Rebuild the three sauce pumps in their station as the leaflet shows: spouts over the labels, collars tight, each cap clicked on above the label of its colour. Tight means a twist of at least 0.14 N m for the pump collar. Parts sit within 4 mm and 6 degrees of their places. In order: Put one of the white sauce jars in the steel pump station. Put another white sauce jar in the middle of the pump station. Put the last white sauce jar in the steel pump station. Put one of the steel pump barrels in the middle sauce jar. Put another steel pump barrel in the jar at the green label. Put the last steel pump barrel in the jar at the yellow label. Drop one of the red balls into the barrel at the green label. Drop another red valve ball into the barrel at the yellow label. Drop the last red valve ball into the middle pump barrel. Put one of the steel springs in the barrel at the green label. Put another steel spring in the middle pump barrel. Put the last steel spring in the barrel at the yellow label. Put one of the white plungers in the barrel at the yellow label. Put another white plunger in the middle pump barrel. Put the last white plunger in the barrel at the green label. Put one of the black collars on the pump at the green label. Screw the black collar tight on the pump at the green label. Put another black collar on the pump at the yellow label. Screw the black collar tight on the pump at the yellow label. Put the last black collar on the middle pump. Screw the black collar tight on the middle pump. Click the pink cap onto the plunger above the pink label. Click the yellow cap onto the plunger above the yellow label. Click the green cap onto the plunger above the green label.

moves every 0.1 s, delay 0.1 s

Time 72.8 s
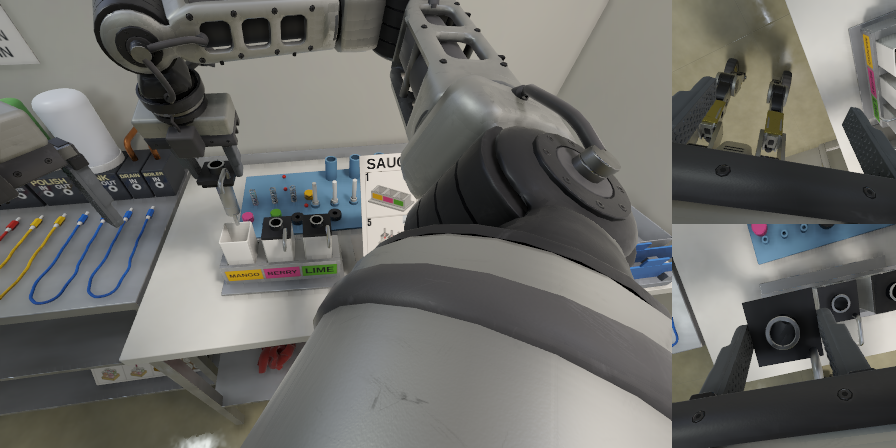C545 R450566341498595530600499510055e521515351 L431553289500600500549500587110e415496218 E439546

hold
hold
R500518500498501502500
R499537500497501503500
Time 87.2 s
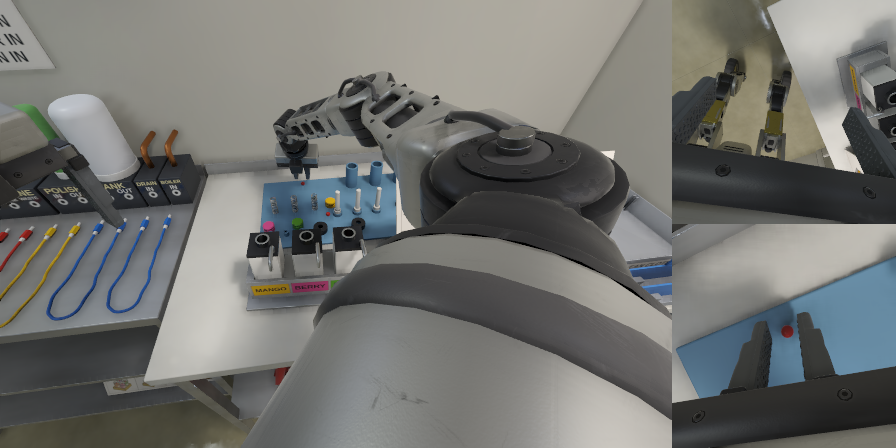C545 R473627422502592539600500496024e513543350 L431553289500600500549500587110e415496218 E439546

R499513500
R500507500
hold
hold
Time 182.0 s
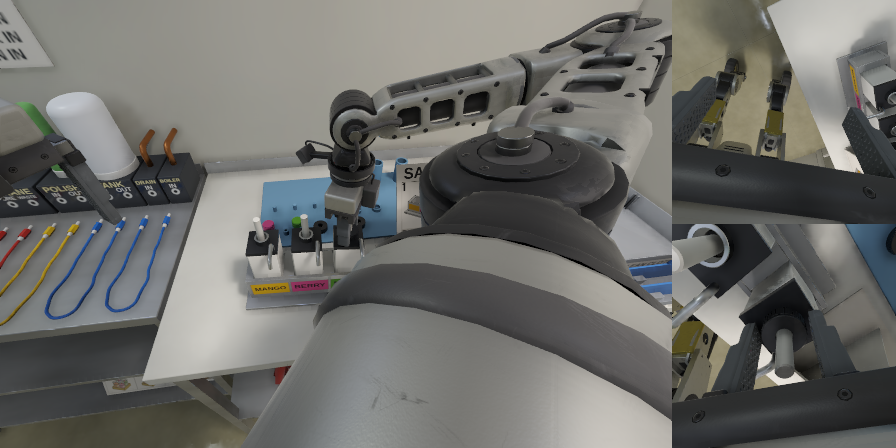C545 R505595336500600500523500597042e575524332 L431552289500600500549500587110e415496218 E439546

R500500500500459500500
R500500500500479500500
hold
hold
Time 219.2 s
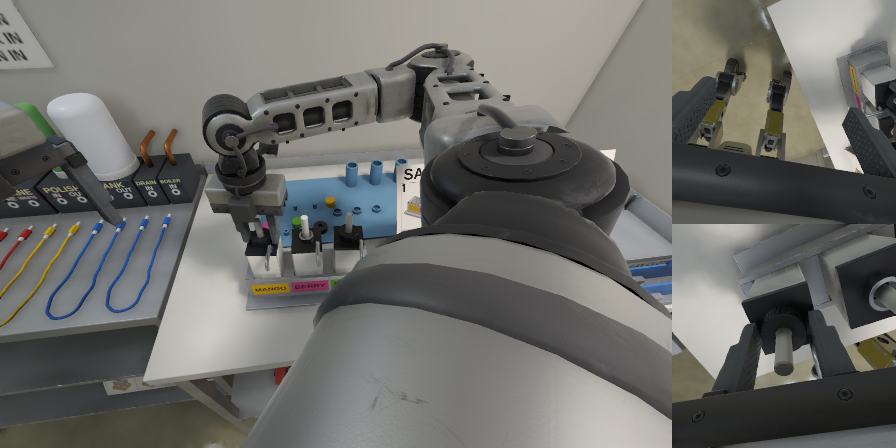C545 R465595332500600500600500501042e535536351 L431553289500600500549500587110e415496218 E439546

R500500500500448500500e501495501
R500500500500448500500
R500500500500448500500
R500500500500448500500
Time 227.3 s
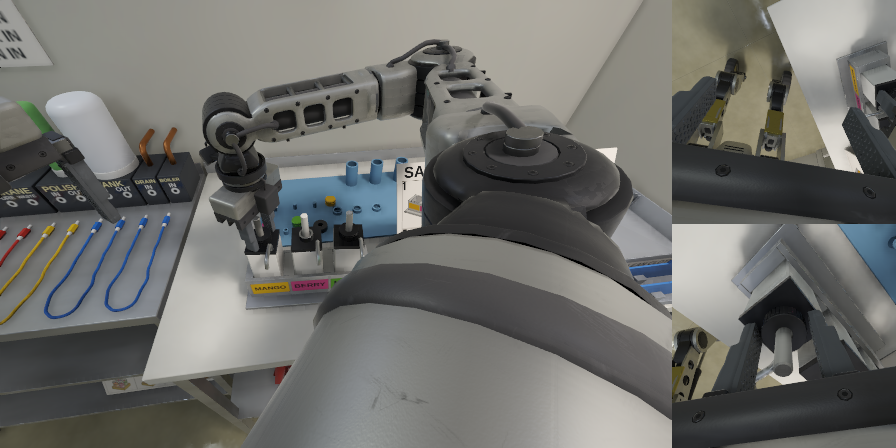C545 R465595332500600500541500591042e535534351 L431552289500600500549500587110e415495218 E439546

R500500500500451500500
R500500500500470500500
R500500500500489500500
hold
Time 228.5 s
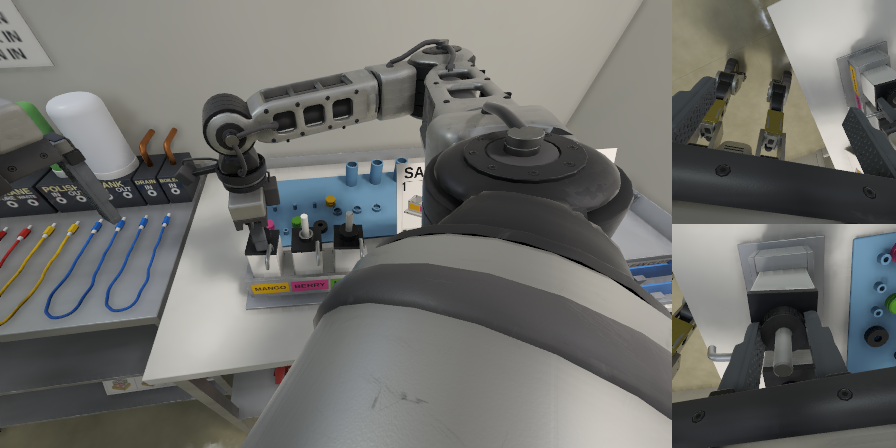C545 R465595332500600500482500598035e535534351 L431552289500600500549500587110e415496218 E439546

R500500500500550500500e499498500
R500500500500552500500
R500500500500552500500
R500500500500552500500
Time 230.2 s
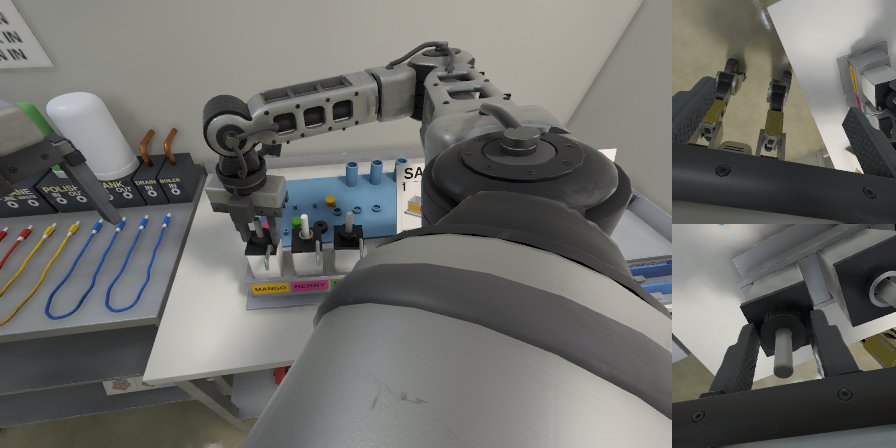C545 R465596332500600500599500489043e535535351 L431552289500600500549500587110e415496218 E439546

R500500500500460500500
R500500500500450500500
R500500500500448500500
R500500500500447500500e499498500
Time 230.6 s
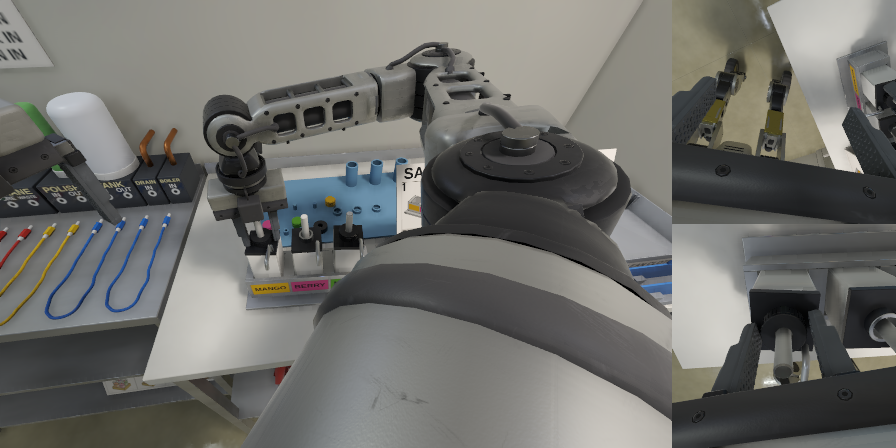C545 R465596332500600500596500528042e535535351 L431552289500600500549500587110e415496218 E439546

R500500500500447500500
R500499500500448500500
R500500500500448500500
R500500500500448500500
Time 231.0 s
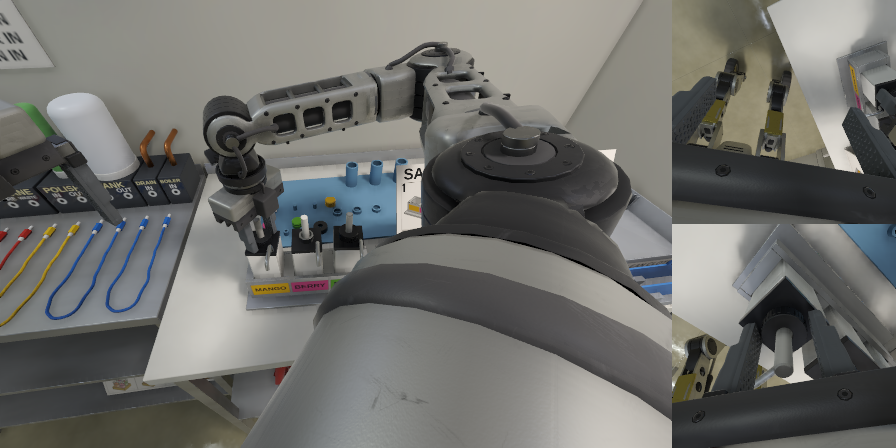C545 R465596332500600500541500591042e535535351 L431553289500600500549500587110e415496218 E439546

R500500500500451500500
R500500500500469500500
R500500500500488500500
hold
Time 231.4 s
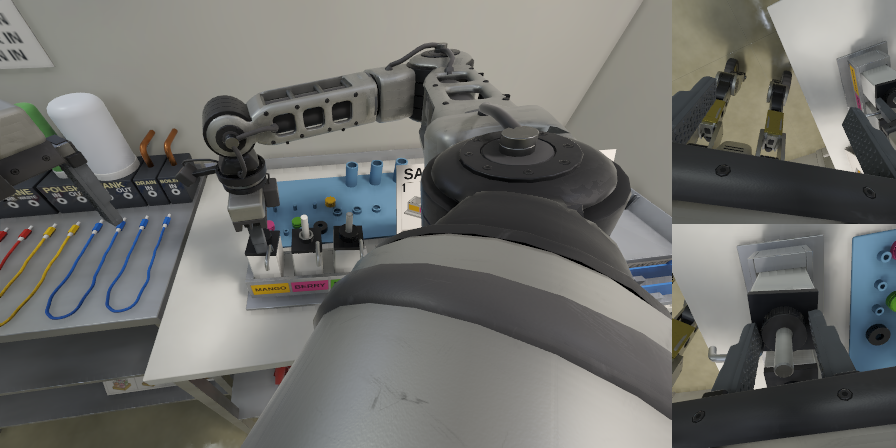C545 R465596332500600500478500597042e534535351 L431553289500600500549500587110e415496218 E439546

hold
R500500500500501500485
hold
hold
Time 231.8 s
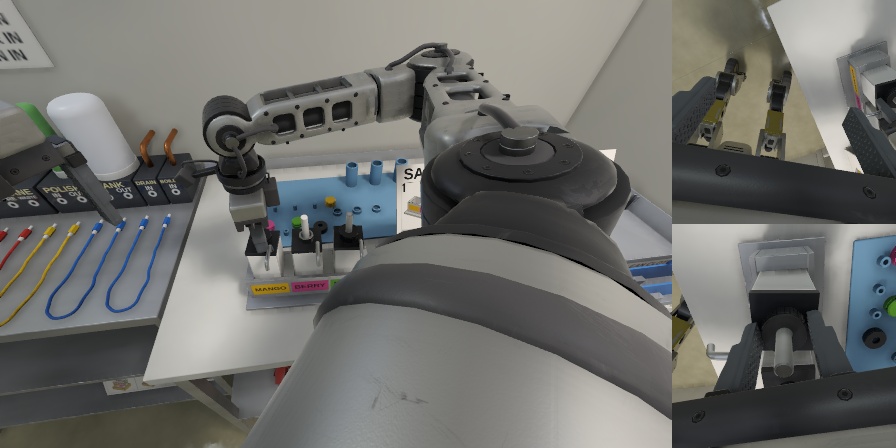C545 R465596332500600500476500597040e534535351 L431553289500600500549500587110e415496218 E439546

hold
R500500500500503500500e502496501
R500500500500521500490
R500500500500541500500
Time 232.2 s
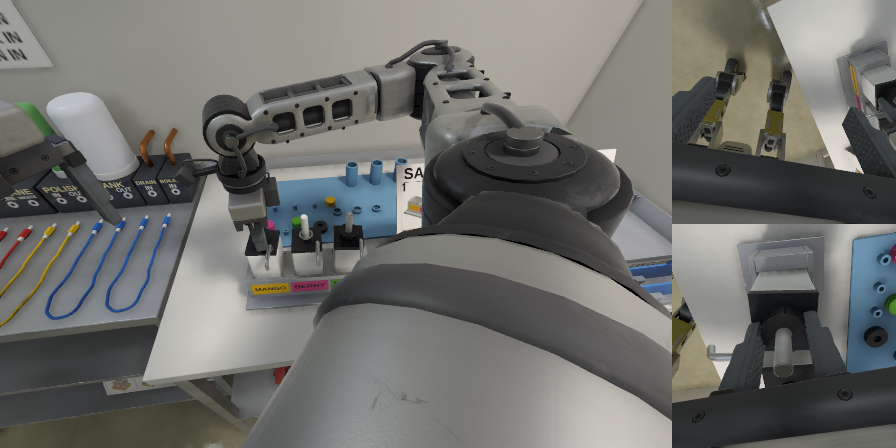C545 R465595332500600500481500598035e534534351 L431552289500600500549500587110e415496218 E439546

R500500500500551500500
R500500500500552500500
R500500500500552500500
R500500500500552500500
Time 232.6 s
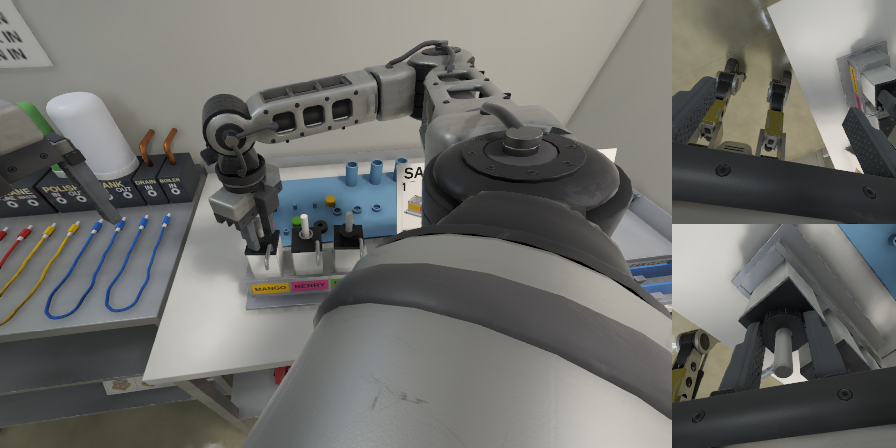C545 R465595332500600500551500586035e535535351 L431552289500600500549500587110e415496218 E439546

R500500500500552500500e499499500
R500500500500553500500
R500500500500553500500
R500500500500549500500
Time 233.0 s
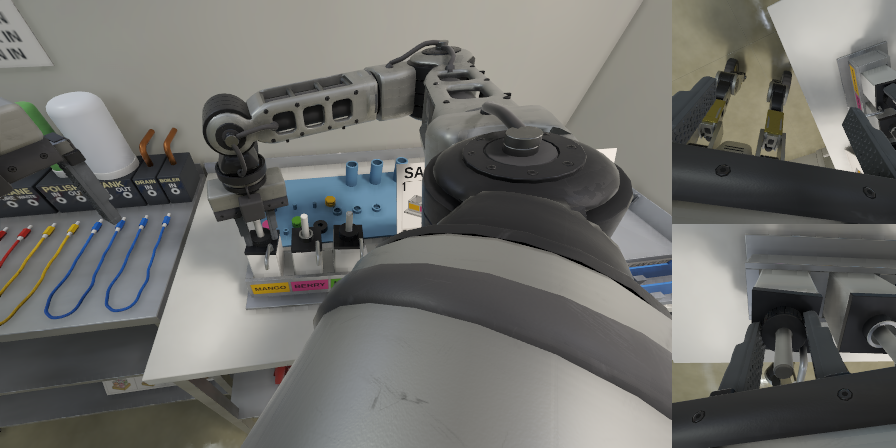C545 R465595332500600500597500525035e535535351 L431552289500600500549500587110e415496218 E439546

R500500500500531500500
hold
hold
hold
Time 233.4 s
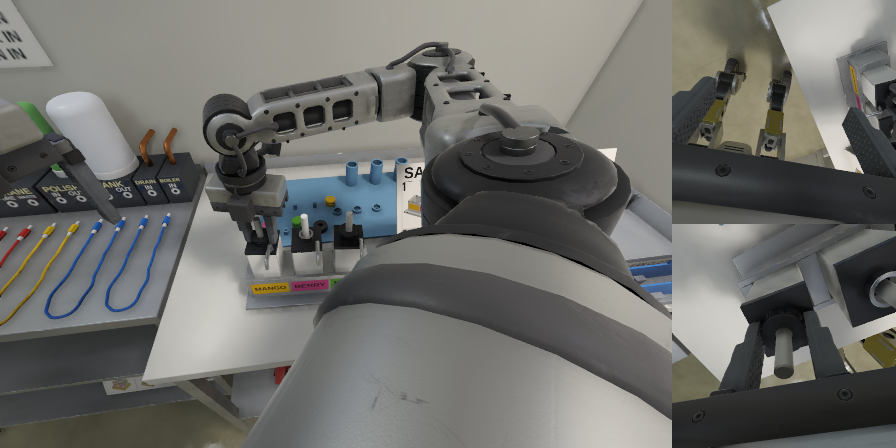C545 R465595332500600500599500489035e535535351 L431552289500600500549500587110e415496218 E439546

R500500500500500500510
R500500500500500500508
hold
hold
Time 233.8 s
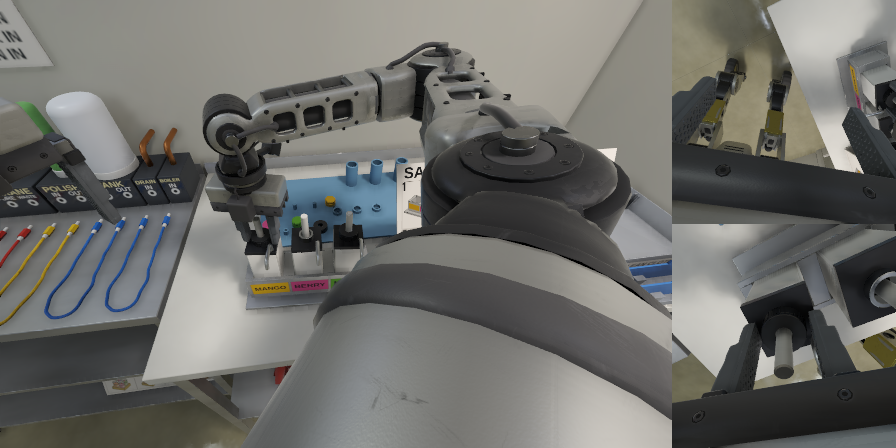C545 R465595332500600500599500489043e535535351 L431552289500600500549500587110e415496218 E439546

R500500500500488500500
R500500500500468500500
R500500500500454500500e499497500
R500500500500449500500
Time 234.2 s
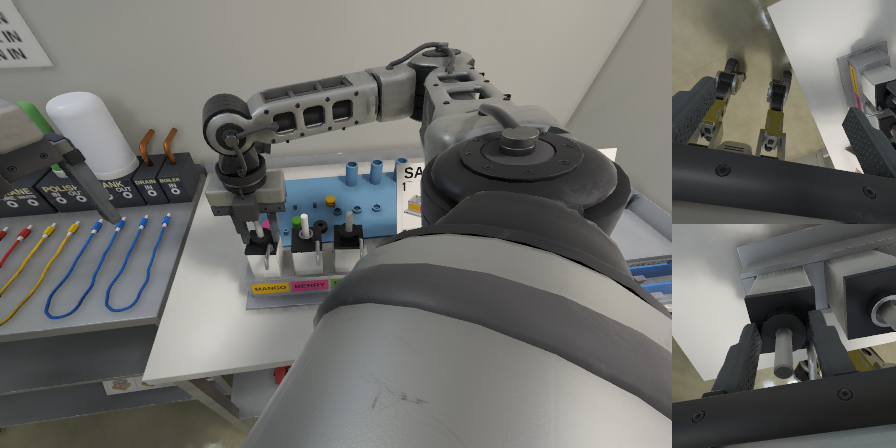C545 R465595332500600500598500519043e535535351 L431552289500600500549500587110e415496218 E439546

R500500500500448500500
R500501500500447500500
R500500500500447500500
R500500500500448500500
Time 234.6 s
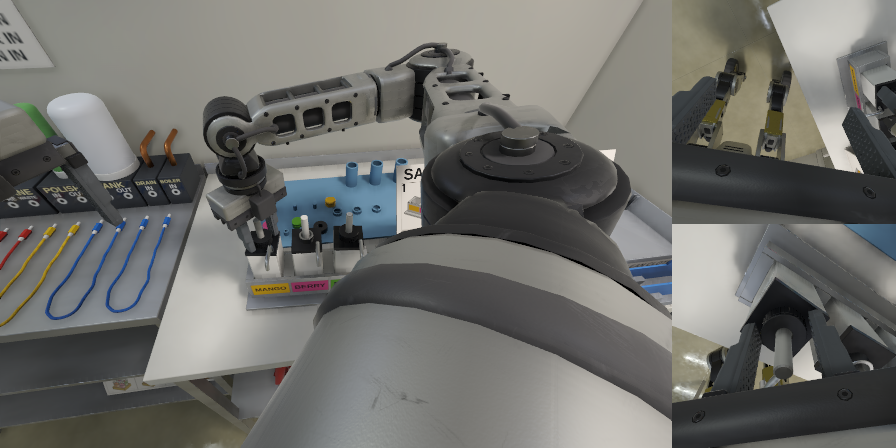C545 R465596332500600500557500582043e535535351 L431553289500600500549500587110e415496218 E439546

R500500500500448500500
R500500500500448500500e501495501
R500500500500459500500
R500499500500480501500
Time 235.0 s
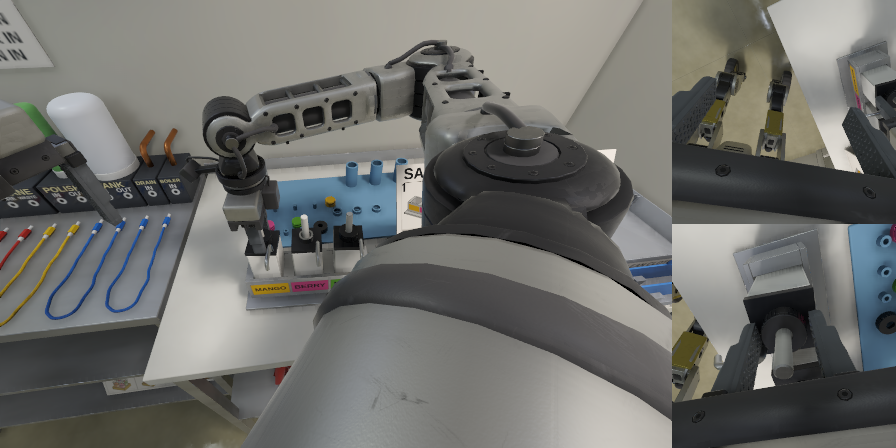C545 R465596332500600500486500599043e534534351 L431552289500600500549500587110e415496218 E439546

hold
R500500500500500500500
hold
hold
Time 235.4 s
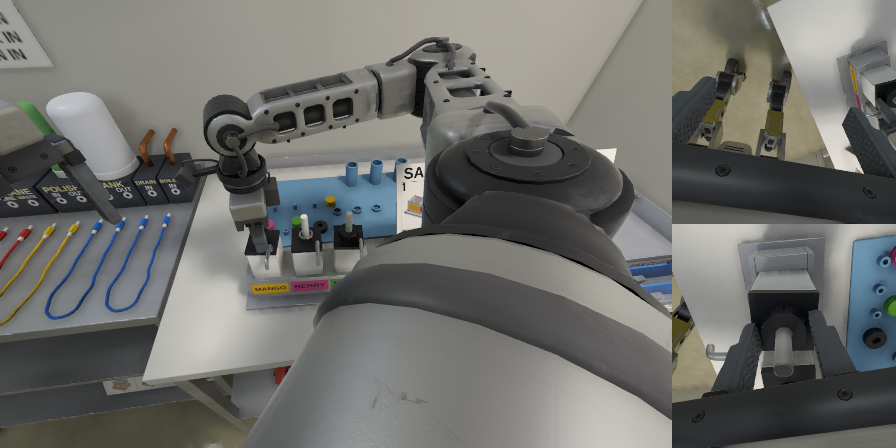C545 R465595332500600500476500597043e535534351 L431552289500600500549500587110e415496218 E439546

R500500500500500500485
hold
hold
hold
R500500500500511500500
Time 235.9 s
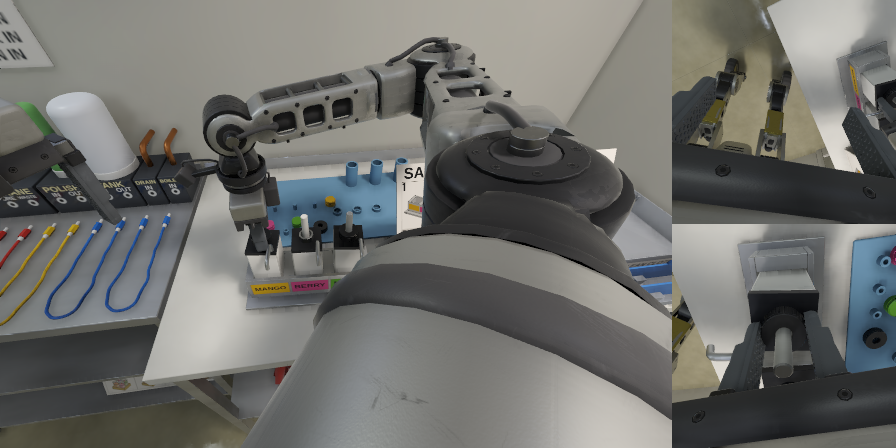C545 R465596332500600500476500597035e535534352 L431552289500600500549500587110e415496218 E439546

R500500500500532500490
R500500500500547500500
R500500500500552500500
R500500500500552500500
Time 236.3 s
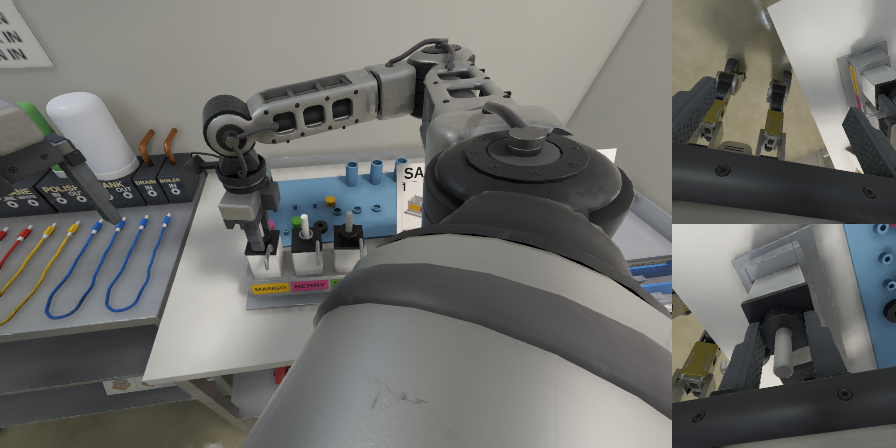C545 R465596332500600500516500599035e535534351 L431552289500600500549500587110e415496218 E439546

R500500500500552500500
R500500500500552500500
R500500500500552500500
R500500500500553500500e500499500
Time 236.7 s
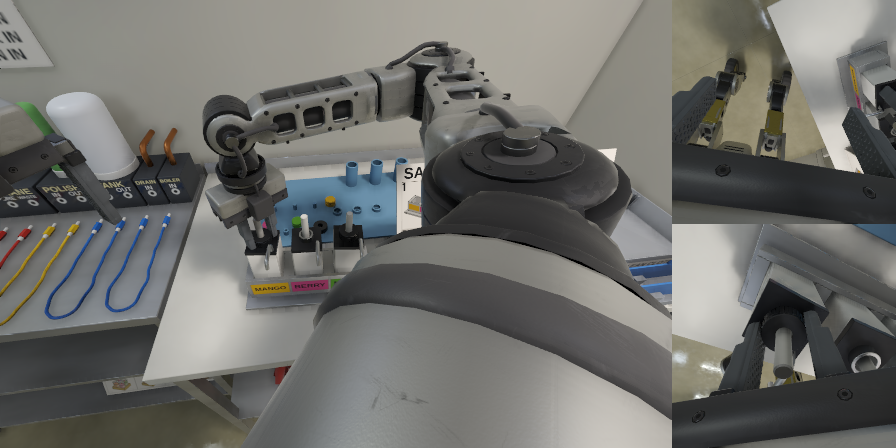C545 R465596332500600500580500560035e535535351 L431552289500600500549500587110e415496218 E439546

R500500500500553500500
R500500500500542500500
R500500500500522500500
hold
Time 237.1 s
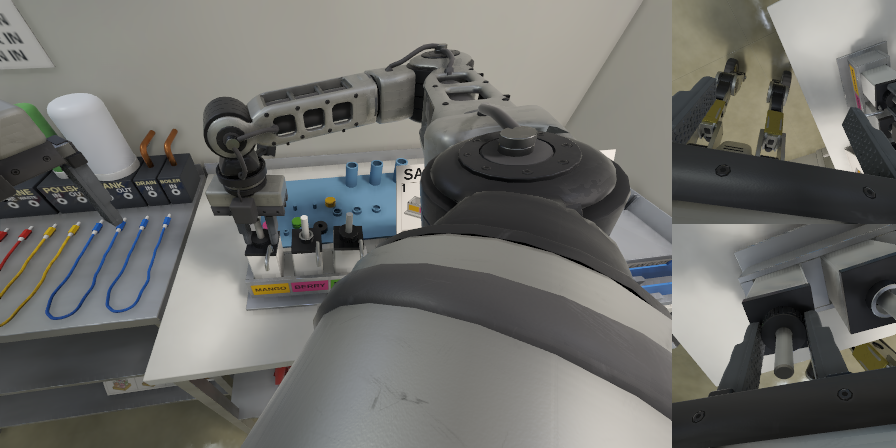C545 R465596332500600500600500494036e535536351 L431553289500600500549500587110e415496218 E439546

hold
R500500500500505500500
R500500500500510500500
R500500500500508500500
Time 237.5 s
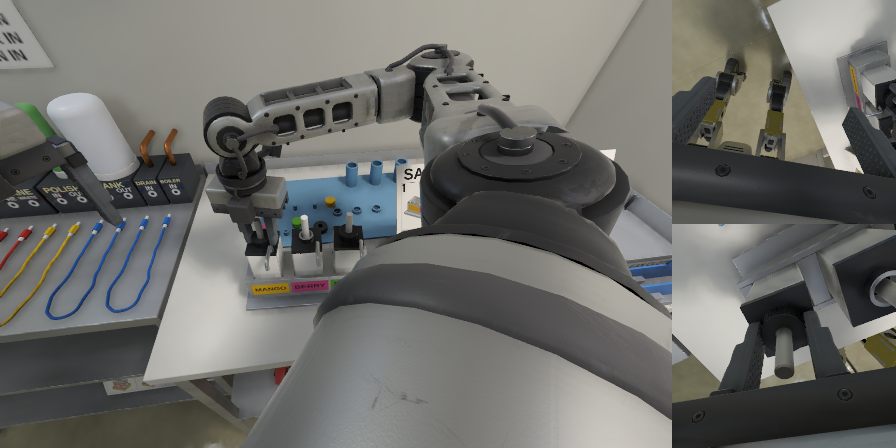C545 R465596332500600500599500486035e535536351 L431553289500600500549500587110e415496218 E439546

hold
hold
R500500500500502500514
hold
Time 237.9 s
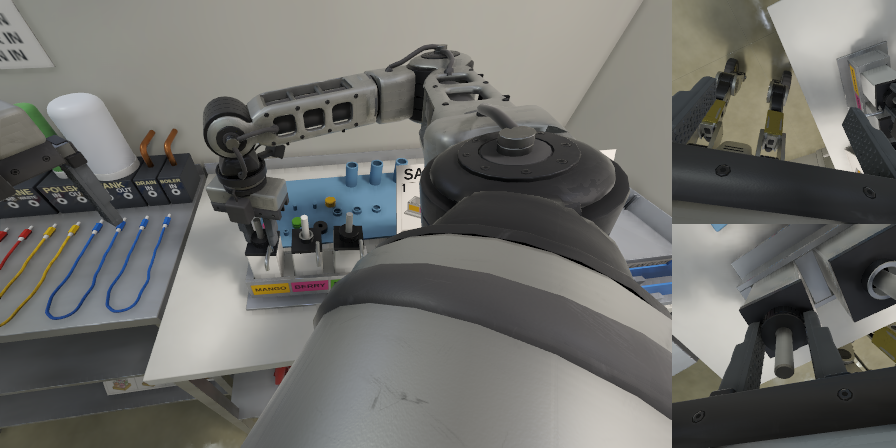C545 R465596332500600500598500480034e535536351 L431553289500600500549500587110e415496218 E439546

hold
hold
hold
hold
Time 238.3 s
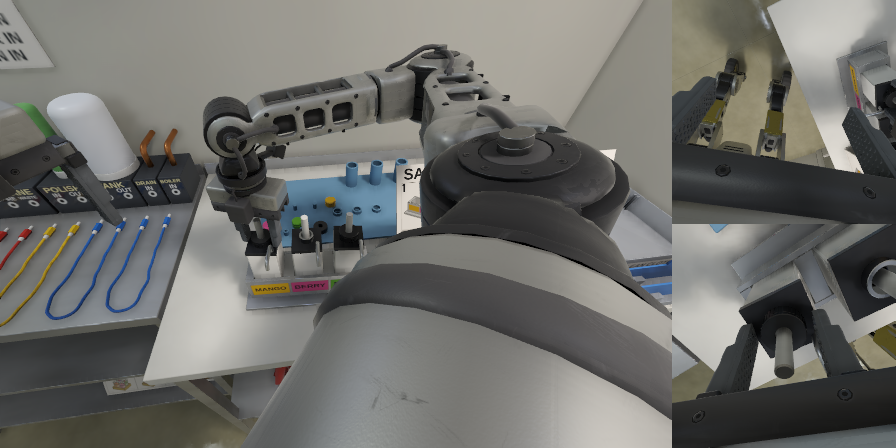C545 R465596332500600500598500479048e535536351 L431553289500600500549500587110e415496218 E439546

R500493500
R501486501500499500500
R503484505500492500500
R505487508500486500500
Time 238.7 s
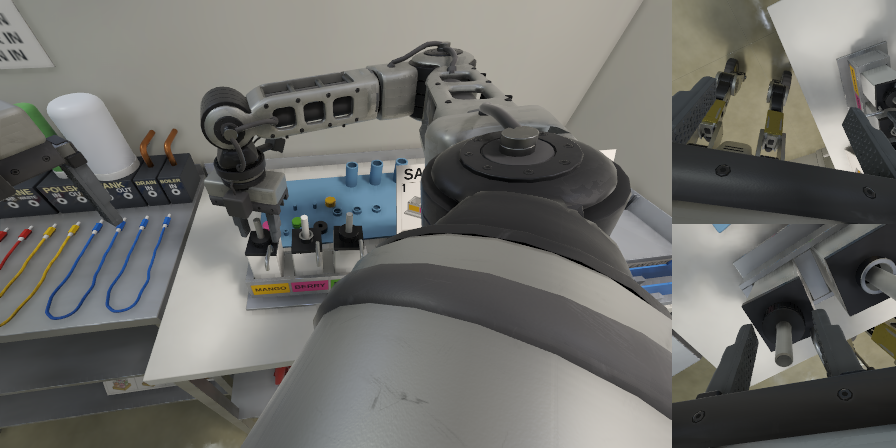C545 R465592333500600500598500481048e535535351 L431553289500600500549500587110e415496218 E439546

R504493506500490500500
R502498503500496500500
hold
hold
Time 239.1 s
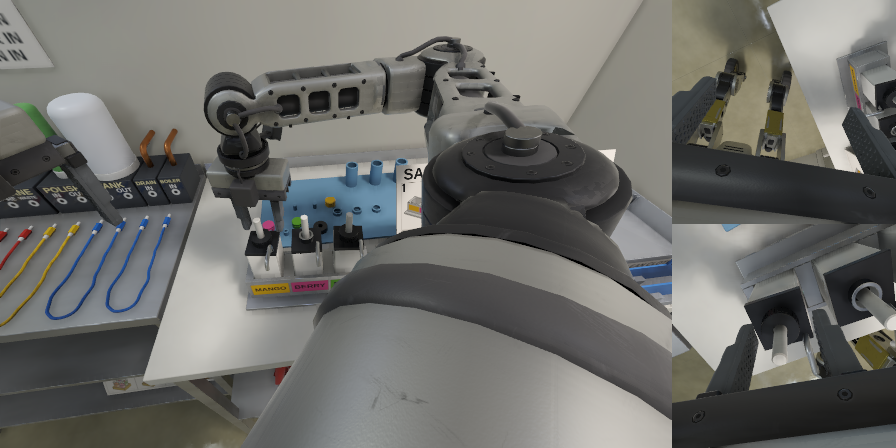C545 R467590335500600500600500493048e537534351 L431553289500600500549500587110e415496218 E439546

hold
Re500494501
Re499489501
Re499487500 Le500501500
Re499488500 Le500501500
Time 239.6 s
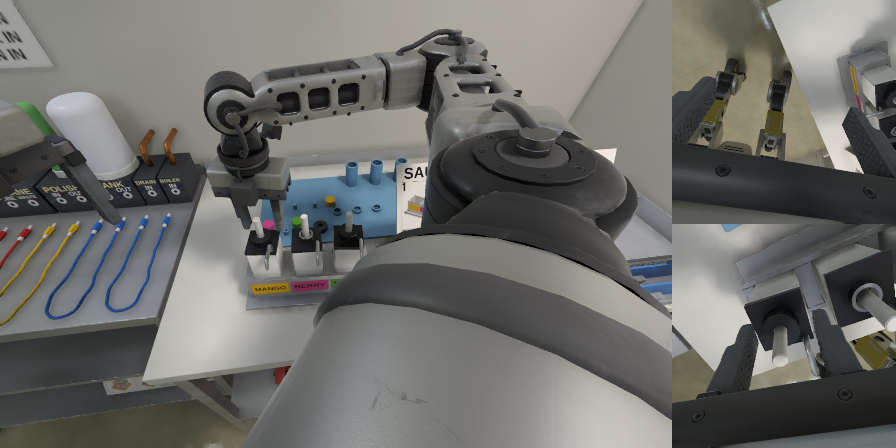C546 R467589335500600500600500493048e537531351 L431552289500600500549500587110e415496218 E439546

Re499489500 Le500501500
Re500490500
Re498488499
Re497486499
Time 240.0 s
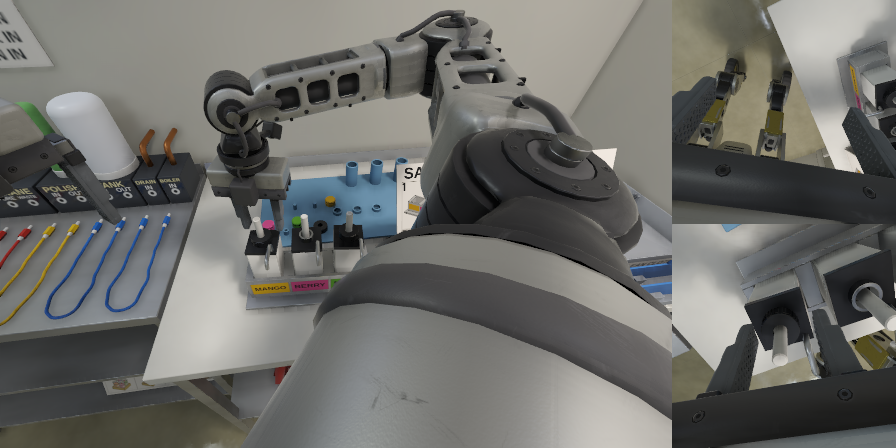C546 R467590335500600500600500493048e537527351 L431552289500600500549500587110e415496218 E439546

Re497487499
hold
R500500500
hold
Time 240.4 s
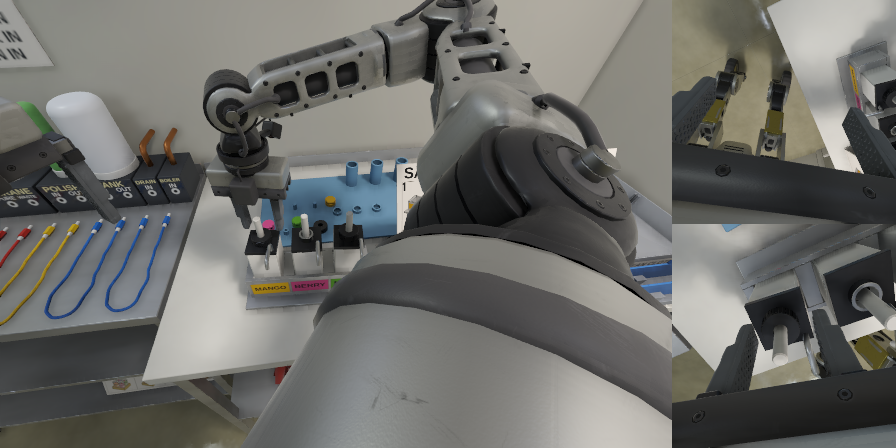C545 R467589335500600500600500493048e536521351 L431552289500600500549500587110e415496218 E439546

hold
hold
R509500514500492500500
R517501529500484500500
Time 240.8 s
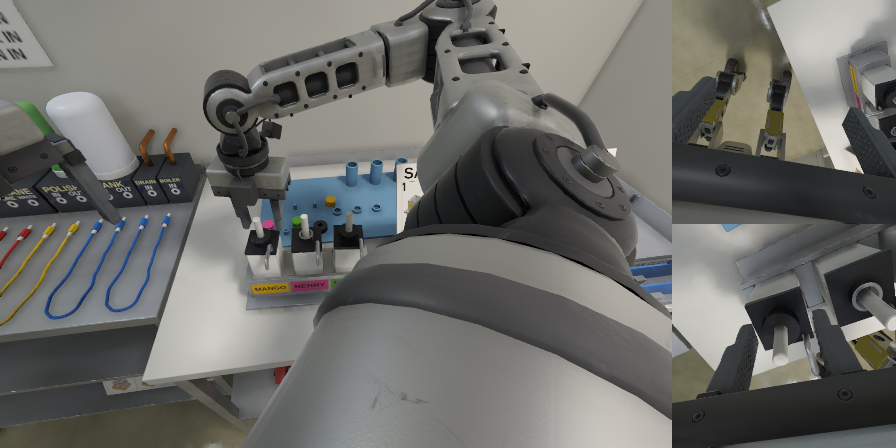C545 R467589335500600500600500494048e536521351 L431552289500600500549500587110e415496218 E439546

R523503538500481500500
R524507539500481500500
R523509537500482500500
R520510533500481500500
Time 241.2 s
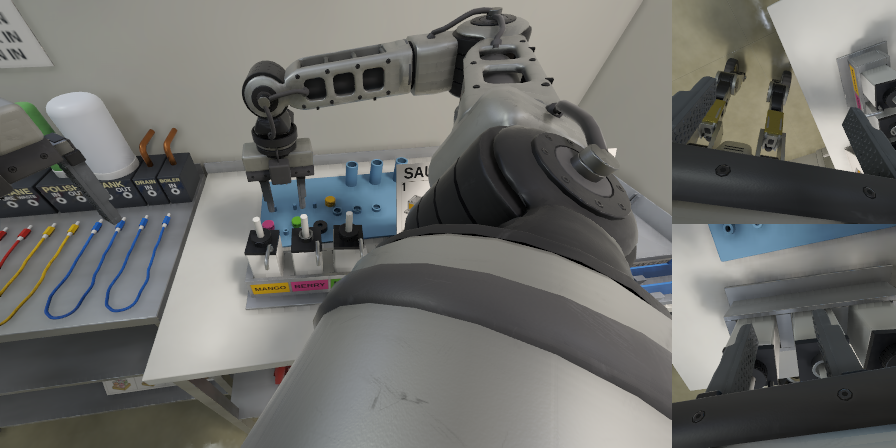C545 R477591351500600500598500521048e547526349 L431552289500600500549500587110e415496218 E439546

R517512530501481500500
R515516526501481500500
R514520523500481500500
R512523520500481500500
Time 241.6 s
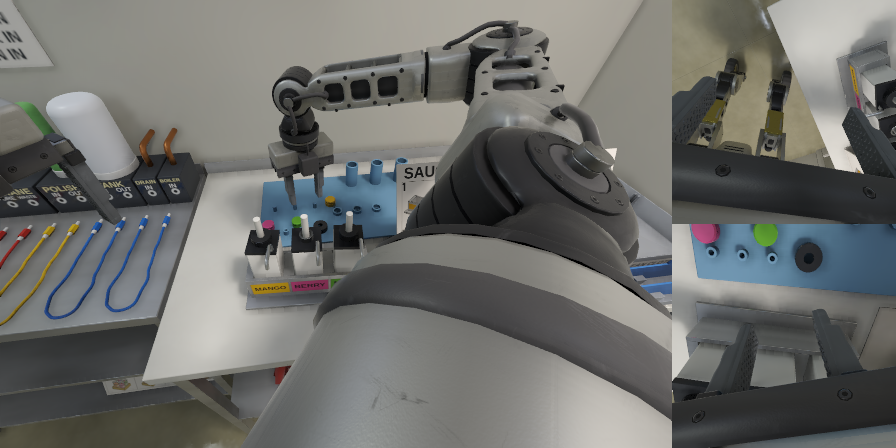C545 R484597363500600500588500547048e553529347 L431552289500600500549500587110e415496218 E439546

R510526517500481500500
R509530514501481500500
R507533511501481500500
R505535508500481500500
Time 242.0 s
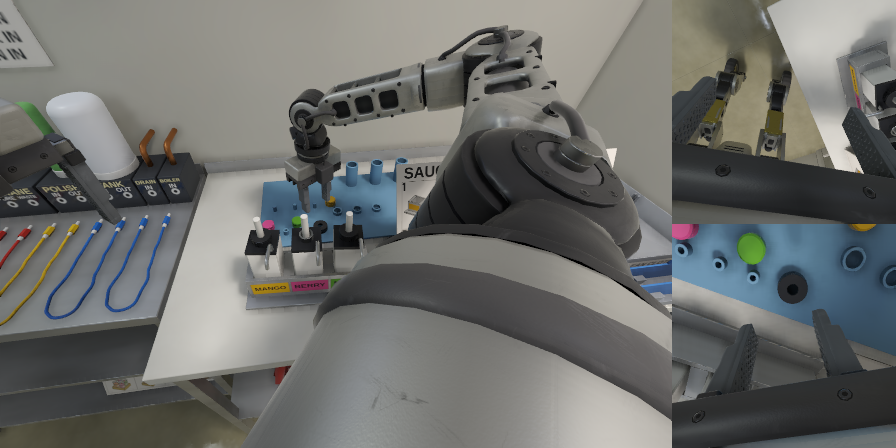C545 R488609370500600500572500570048e552530347 L431552289500600500549500587110e415496218 E439546

R502534505500483500500
R501530502500487500500
R501518501501492501500
R501506500
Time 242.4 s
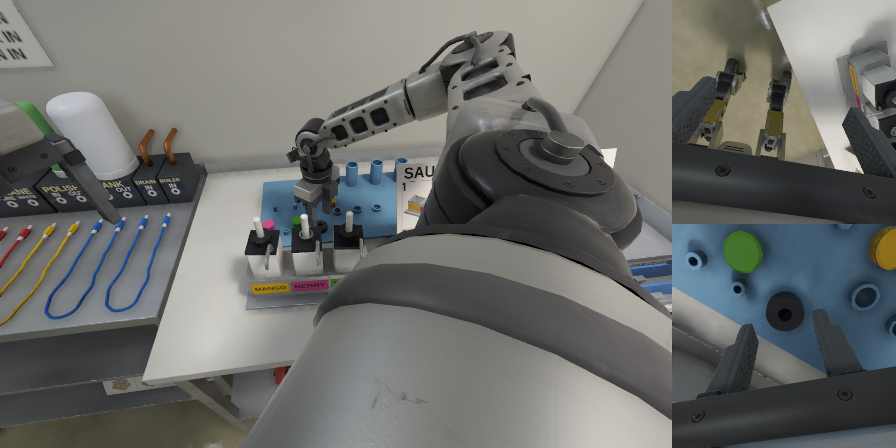C545 R489623372500600499554500584048e547531349 L431552289500600500549500587110e415496218 E439546

R500500500500500500500
R500500500
hold
hold
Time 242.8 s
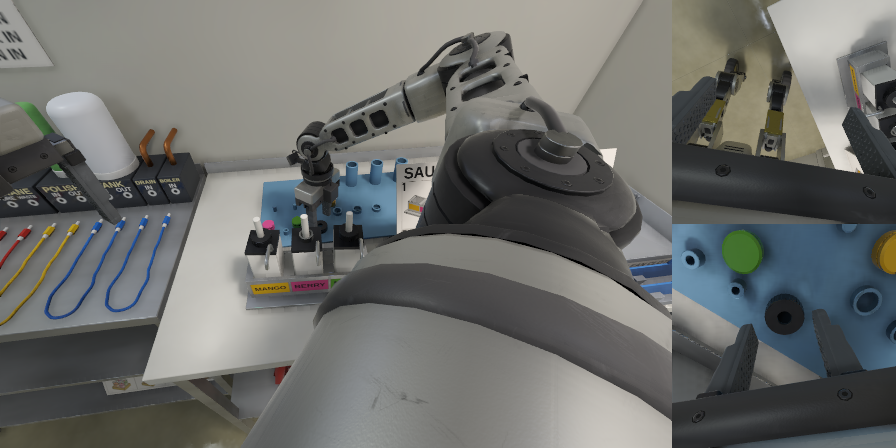C545 R489623372500600500553500585048e547531349 L431552289500600500549500587110e415496218 E439546

hold
R500508500
R500516500
R500518500
R500513500
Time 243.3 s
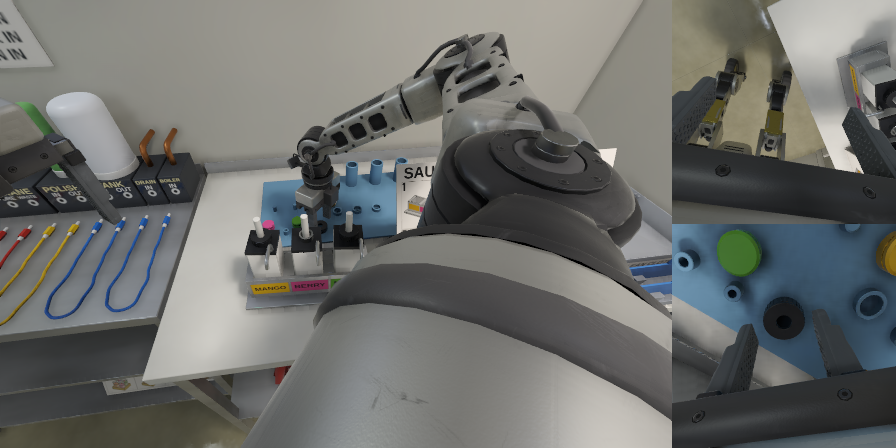C545 R489626372500600500553500585048e545532350 L431552289500600500549500587110e415496218 E439546

R500507500
hold
hold
hold
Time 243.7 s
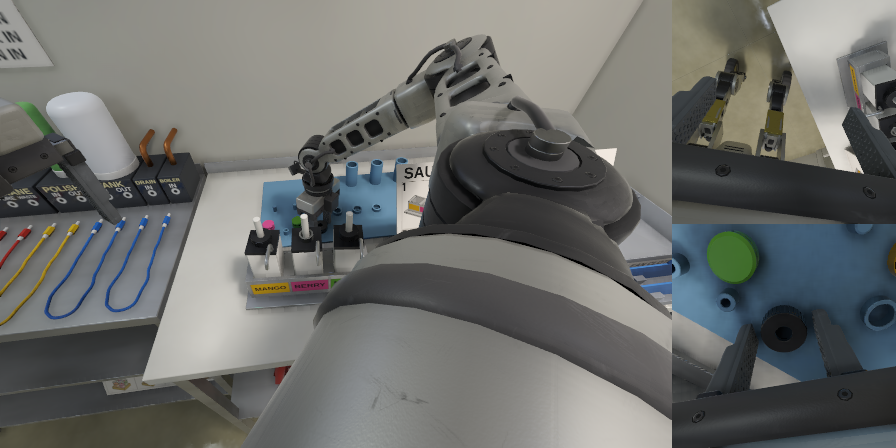C545 R489630372500600500553500585048e543532350 L431552289500600500549500587110e415496218 E439546

R500499500500500500460
R500500500500500500460
R499500500500500500460
R500500500500500500490
R500500500500500500490
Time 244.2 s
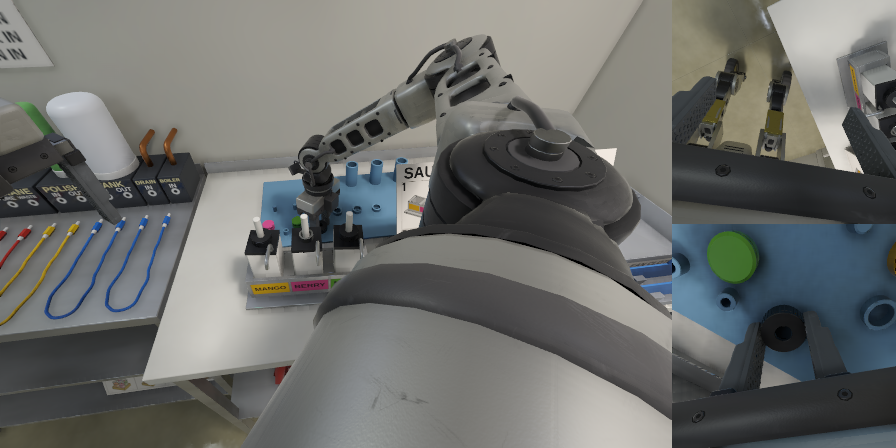C545 R489630372500600500553500585034e543532350 L431552289500600500549500587110e415496218 E439546

R500500500500500500490
hold
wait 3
R500493500
R500484500500499500500
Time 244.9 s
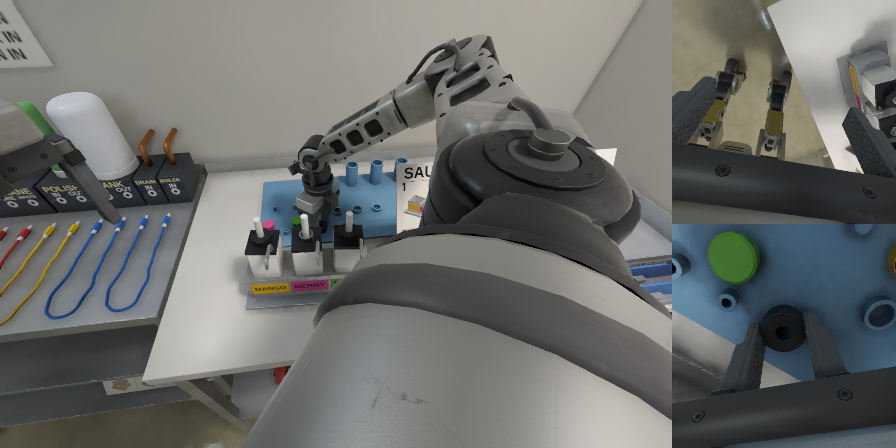C545 R489630372500600500553500585034e543532350 L431552289500600500549500587110e415496218 E439546

R500470499500495500500
R500460497500489500500
R499454493500486500500
R499453489500484500500
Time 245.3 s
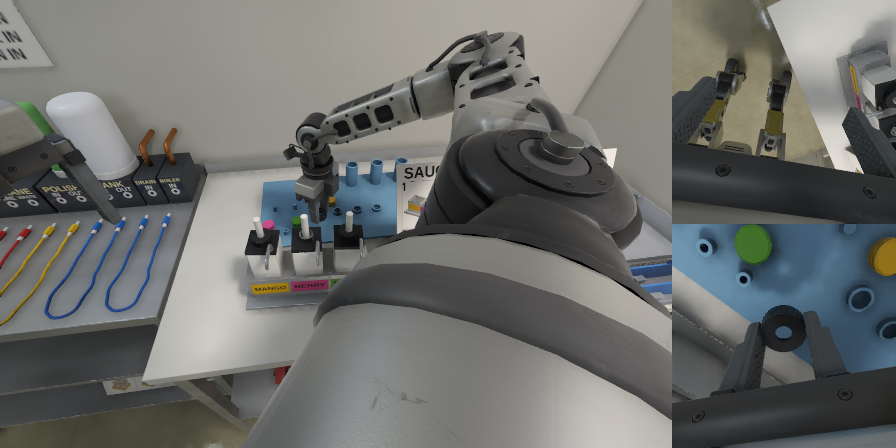C545 R489616371500600500544500590034e549531348 L431552289500600500549500587110e415496218 E439546

R498453484500483500500
R498455479500483499500
R497459473499483499500
R497462468499483499500
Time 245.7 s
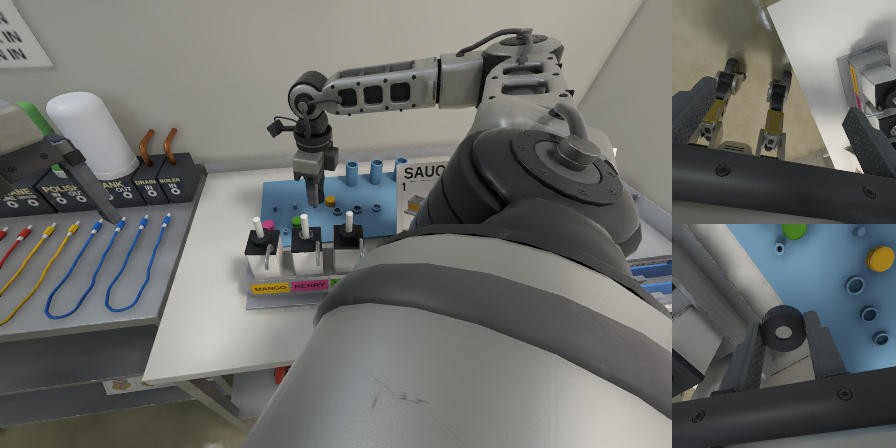C545 R488596364500600501521499598034e557530345 L431552289500600500549500587110e415496218 E439546

R497466463499483500500
R496469460500484500500
R496472458500486500500
R495474459499488500500
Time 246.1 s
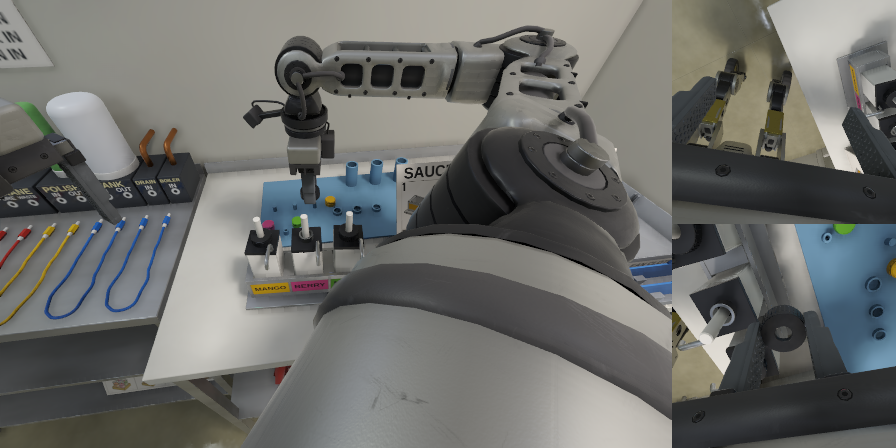C545 R487582348499600501497499600034e559530344 L431552289500600500549500587110e415496218 E439546

R496482464499486499500
R497490472499485499500
R499496485499490500500
R499499495
